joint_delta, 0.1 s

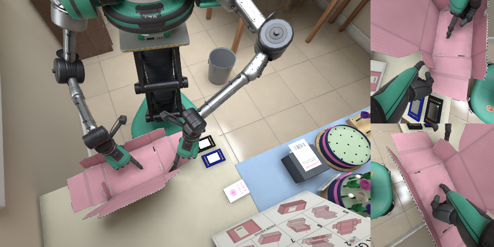R joints 21 27 -24 94 35 -90 -20, 428 -209 791, -34 -32 -88, 64 61 -47, 0, tips 30 83 87, 27 146 93, 5 41 64, -10 38 58, -24 37 55. L joints 82 30 -107 91 72 -58 36, 446 67 824, -37 22 -90, -77 47 43, 0, tips 30 -83 88, 28 -144 96, 5 -40 63, -9 -38 58, -21 -37 54. Torso joints 310. Base. Camera 715 7 1605, -43 8 -90, 17 99 1

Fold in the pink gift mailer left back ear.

R517492480471485479504501t500500500i499491510m500500500r500499500l500500500 L508459514492524443559501t500500499i501500501m500500500r500500500l500500500 B500500500
